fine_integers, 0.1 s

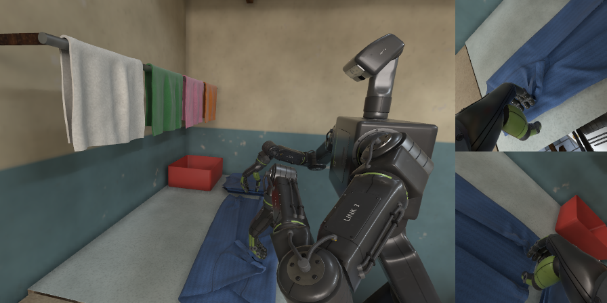R 409 -292 77, -14 -2 -99, 99 6 -15, 30, tips 15 24 125, 21 70 126, 4 70 126, -13 70 122, -27 72 109. L 276 151 81, -44 -3 -90, -90 -5 44, 36, tips 15 -21 124, 21 -73 125, 4 -72 125, -12 -73 122, -27 -75 109. Base. Camera 263 755 487, 25 -95 -21, -96 -26 4
40851,-29230,7665,-20793,-22210,1693,3039,1507,2424,12469,2107,6951,12563,421,6974,12563,-1260,6955,12195,-2732,7177,10944,27584,15109,8102,20131,-19100,-4383,3630,1482,-2118,12448,2096,-7266,12541,414,-7229,12543,-1245,-7290,12170,-2747,-7486,10928,0,0,0

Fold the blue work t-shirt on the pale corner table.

41426,-27414,7666,-20599,-22391,1718,3070,1512,2432,12469,2102,7000,12575,410,7015,12555,-1258,6959,12192,-2772,7175,10942,27586,15102,8100,20135,-19102,-4389,3636,1467,-2130,12447,2097,-7303,12555,412,-7316,12513,-1264,-7277,12169,-2740,-7502,10927,2,-775,-188
